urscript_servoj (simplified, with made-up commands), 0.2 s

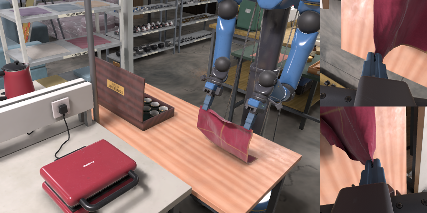R joints -24 11 116 -14 -105 -62, 523 -76 222, 43 -7 -90, 89 -16 43, 2. L joints -7 13 114 1 -101 -93, 565 152 224, 42 -7 -90, -89 16 -43, 2. Torso joints 765. Base. Camera 1724 462 927, -73 -49 -48, -57 82 3
right: servoj([-0.4199, 0.1912, 2.0303, -0.2492, -1.8301, -1.0871])
right: rq_move(250)
left: servoj([-0.1212, 0.2245, 1.9917, 0.0210, -1.7712, -1.6149])
left: rq_move(251)
set_torso([0.765])
set_base([0.000, 0.000, 0.0000])

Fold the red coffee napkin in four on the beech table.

right: servoj([-0.4064, 0.1575, 2.1457, -0.2851, -1.8401, -1.1301])
right: rq_move(255)
left: servoj([-0.1660, 0.2077, 2.0840, 0.0051, -1.7718, -1.5757])
left: rq_move(255)
set_base([0.000, 0.000, 0.0002])
